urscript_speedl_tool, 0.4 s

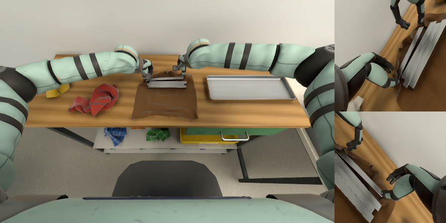R 65 457 457, -7 100 2, -16 -3 99, 27, tips 12 19 104, 18 60 105, 3 59 105. L -91 473 442, 1 100 3, -36 3 -93, 26, tips 13 -20 104, 18 -58 106, 3 -58 105. Base. Head 0 55. Camera 1354, 0 88 47, 100 0 0

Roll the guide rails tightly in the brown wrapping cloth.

speedl(in_tool([-0.008, -0.011, 0.005, -0.02, 0.00, 0.25]), a=5) # right
rq_move(169) # right
set_thumb([0.000, 0.000, 0.000]) # right
set_index([0.000, 0.000, 0.000]) # right
set_middle([0.000, 0.000, 0.000]) # right
speedl(in_tool([0.001, -0.002, 0.013, 0.00, 0.00, 0.00]), a=5) # left
rq_move(174) # left
set_thumb([0.000, 0.000, 0.000]) # left
set_index([0.000, 0.000, 0.000]) # left
set_middle([0.000, 0.000, 0.000]) # left
set_base([0.000, 0.000, 0.000])
set_head([0.00, 0.00])
